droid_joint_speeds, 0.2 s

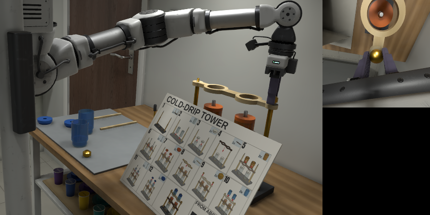R joints 7 105 86 63 79 100 7, 723 -401 302, 0 1 -100, 98 20 0, 27. Torso joints 681. Base. Camera -219 -710 548, 77 56 -30, 60 -79 8

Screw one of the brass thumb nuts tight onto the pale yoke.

[-0.01, -0.05, -0.09, 0.01, 0.09, 0.04, 2.09, 0.83, 0.000, 0.000, 0.000, 0.00]
